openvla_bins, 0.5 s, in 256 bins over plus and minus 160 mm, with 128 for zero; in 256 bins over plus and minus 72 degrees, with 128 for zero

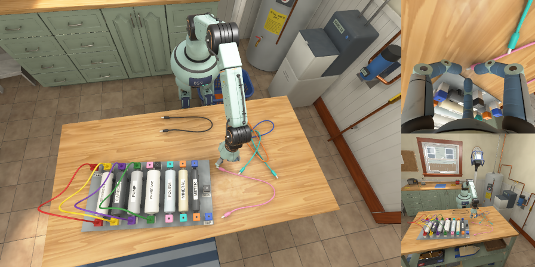R 113 123 917, -11 47 88, 28 86 -43, 26, tips 0 -21 133, 18 11 132, -18 11 133. Base. Camera 937, 4 -44 -90

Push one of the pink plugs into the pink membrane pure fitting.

122 122 134 128 147 170 47 128 128 128 128 128 128 128 128 128 128 128 128
